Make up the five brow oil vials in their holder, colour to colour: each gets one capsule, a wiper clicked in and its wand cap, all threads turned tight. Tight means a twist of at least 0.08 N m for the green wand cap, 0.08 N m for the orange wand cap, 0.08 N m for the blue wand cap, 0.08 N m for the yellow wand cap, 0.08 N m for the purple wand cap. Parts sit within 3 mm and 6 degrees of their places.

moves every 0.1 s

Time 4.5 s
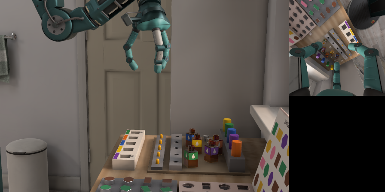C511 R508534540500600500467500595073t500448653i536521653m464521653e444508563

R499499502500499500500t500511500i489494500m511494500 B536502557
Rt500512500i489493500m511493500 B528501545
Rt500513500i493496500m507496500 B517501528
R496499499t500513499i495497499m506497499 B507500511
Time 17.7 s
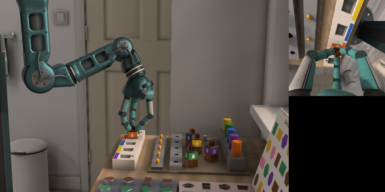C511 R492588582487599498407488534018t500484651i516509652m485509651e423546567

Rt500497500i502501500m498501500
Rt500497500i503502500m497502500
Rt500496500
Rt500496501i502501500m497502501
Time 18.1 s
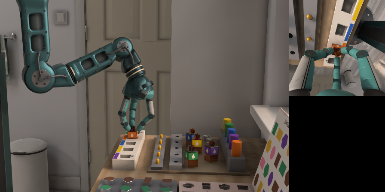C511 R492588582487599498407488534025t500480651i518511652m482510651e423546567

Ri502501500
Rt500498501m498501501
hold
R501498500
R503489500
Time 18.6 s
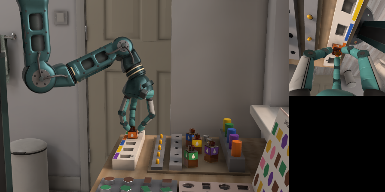C511 R492587582487599498407488534029t500478652i520512652m480511652e423546567

R507481499500501500500t500499500
R521480496500502499500
R537483493500503497500
R546488492500504496500
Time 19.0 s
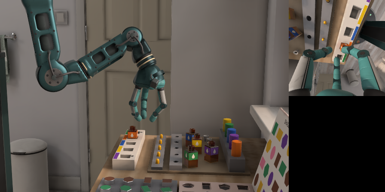C511 R504579580490600499408491537029t500477652i520512652m480511652e432545570

R549490492500503496500
R550492492500502496500
R549494492501502495500
R547496492501501495500
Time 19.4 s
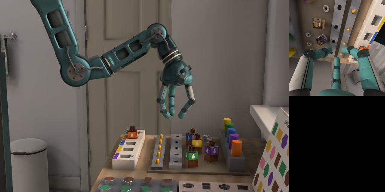C511 R525576577496600500408496540029t500477652i520512652m480511652e449542572

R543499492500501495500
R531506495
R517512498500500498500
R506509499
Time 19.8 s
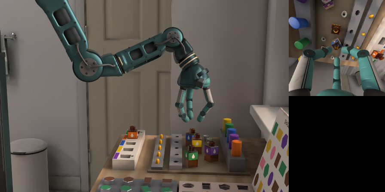C511 R537579575499600500409499540030t500477652i520512652m480511652e458539572

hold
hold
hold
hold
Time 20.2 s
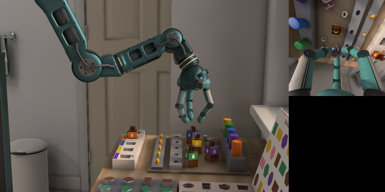C511 R537579575500600500409500540030t500477652i520512652m480511652e458539572

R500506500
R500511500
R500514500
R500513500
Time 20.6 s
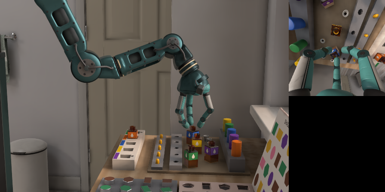C511 R537584575500600500409500540030t500477652i520512652m480511652e457539572

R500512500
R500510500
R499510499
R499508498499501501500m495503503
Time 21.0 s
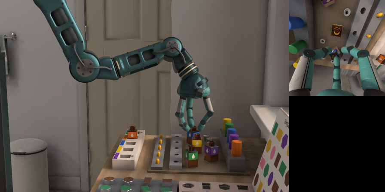C511 R537585575501600501409501541026t500477652i520512652m485509649e457539572

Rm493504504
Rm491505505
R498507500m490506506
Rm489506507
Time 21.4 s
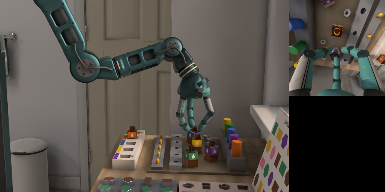C511 R538585575501600501409501541026t500477652i520512652m485509649e457539572

Rm488507507
Rm488507507
R499505499m488507507
R499497499m488507507
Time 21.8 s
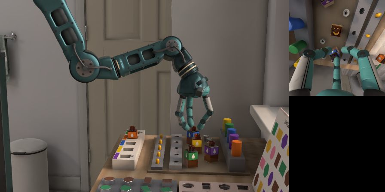C511 R537584575501600501409500541030t500477652i520512652m480512653e457539572

R500490500m489506505
R501486501
R500486500m502499498
R499492500m507496496
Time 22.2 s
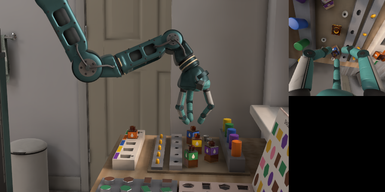C511 R537579575500600500409500541035t500477652i520512652m473516656e458539572

Rm508495496
hold
hold
hold
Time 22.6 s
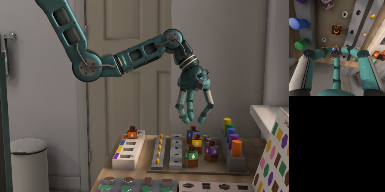C511 R537579575500600500409500541030t500477652i520512652m479512653e458539572

hold
R501500507
R503500515
R503501518
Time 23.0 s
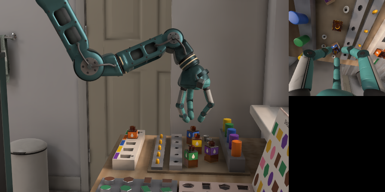C511 R538579579500600500409500541030t500477652i520512652m479512652e459538574

R503501516
R502500509
hold
hold
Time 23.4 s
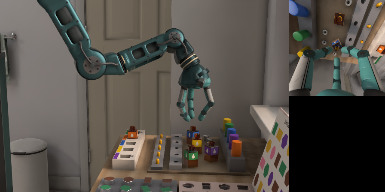C511 R539579582500600500409500541030t500477652i520512652m479512652e460537575

hold
hold
hold
R500509500
R500517500
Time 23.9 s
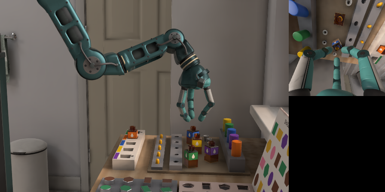C511 R539581582500600500409500541030t500477652i520512652m479512652e460538575

R500519500
R500515500
R500509500
hold
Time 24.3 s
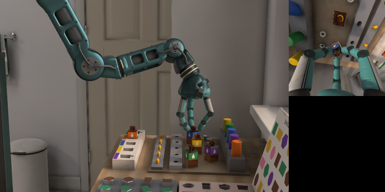C511 R539587582500600500409500541030t500477652i520512652m479512652e459538575

hold
hold
Rt500504500i496498500m504498500
hold
Rt500504500m504498500
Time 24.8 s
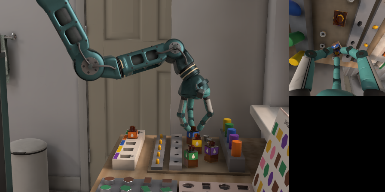C511 R539587582500600500409500541023t500480652i517510652m482510653e459538575

Rt500504500i496498500m504497500
Rt500504500i496498500m504497500
Rt500504500i496498500m505497500
Rt500499500i496498500m500500499
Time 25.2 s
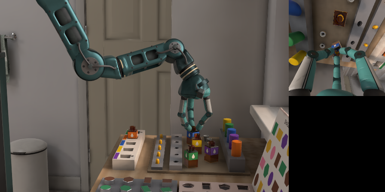C511 R539587582500600500409500541017t500483653i514508653m485509653e459538575

Rt500502499i497498498m505497497
Rt500506497i493496496m509495495
Rt500505498i496498497m506497498
Rm504498498
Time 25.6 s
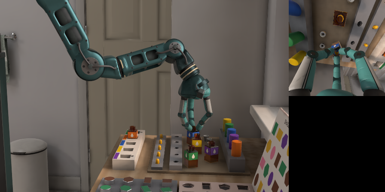C511 R539587582500600500409500541014t500483652i513508652m488507652e459538575

hold
hold
R499491499500501500500
R496483497500502500500
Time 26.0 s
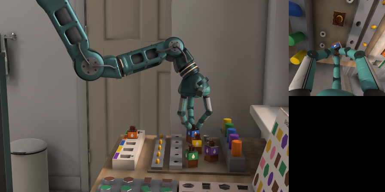C511 R538585582500600500409500542014t500483652i513508652m488507651e459538575

R487480490500507500500
R475481483500512500500
R464486482500515500500
R458491484500516501500t500506498i496496498m504497498
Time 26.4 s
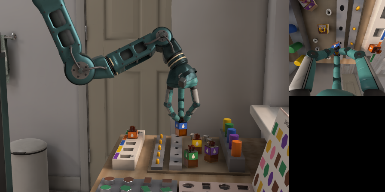C511 R526578575501600500418500558014t500483652i513508652m488507651e452541573

R455494486500517501500t500506497i495496497m505496497
R453496488500517501500i494495497m505496497
R452499490499516501500t500506497i494495497m505496497
R452500492499516501500i495495497m505496497
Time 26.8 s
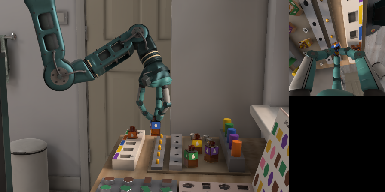C511 R506576570501600500435500576014t500484652i513507652m488507651e437545570

R454501493500515501500i495495497m505496497
R458502493500514501500i495495497m505496497
R471508495500510501500i495495497m505496497
R485513498500505501500i495495497m505495497
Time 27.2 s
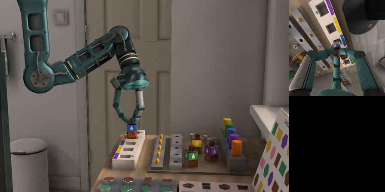C511 R490578568500600500450500587014t500484652i513507652m488507651e424546567

R495510500t500505498i496496498m504496498
R499503500t500504498i498497498m502497499
Ri498496498m502497499
Ri498496498m503497498
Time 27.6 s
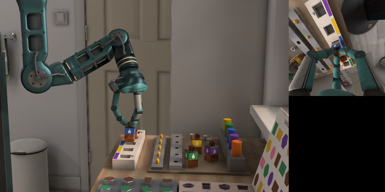C511 R490580568500600500450500587014t500484652i513508651m487507652e422546566

Ri497496498m503497498
R500500500i497496498m503497498
Ri498496499m502497499
Rt500505498i498496499m502497499
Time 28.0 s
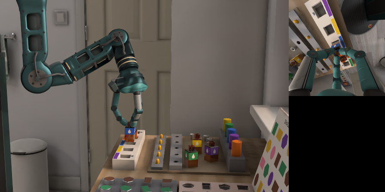C511 R490580568500600500450500587014t500484652i513508652m487507652e422546566

Ri498496499m502497499
R501502500i497496498m503496498
R501503500i497496498m503496498
R501504500i497496498m503496498
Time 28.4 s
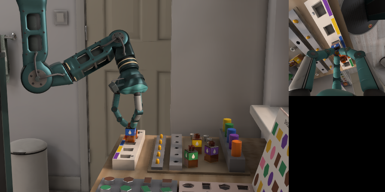C511 R490581568500600500450500587014t500484652i513508652m487507652e422546566

R500505500i497496498m503496498
R500506500i497496498m503496498
R500506500i498496498m503496498
R500507500i498496498m503496498
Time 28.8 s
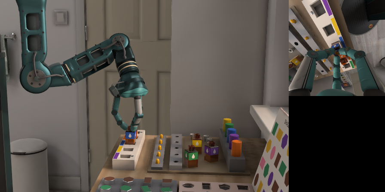C511 R490584568500600500450500587014t500484652i513508652m487507652e421546566

R500508500i498496498m503496498
R500509500i498496498m502497498
R500508500i498496499m502497499
R500505500i498496499m502497499
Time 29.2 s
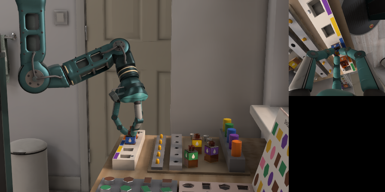C511 R490587568500600500450500587015t500484652i514508652m487507652e420546566

Ri498496499m503496499
Ri497496498m503496498
Ri497496498m502497498
Rt500503499i498497499m502497499
Rt500501500i499499500m501499500
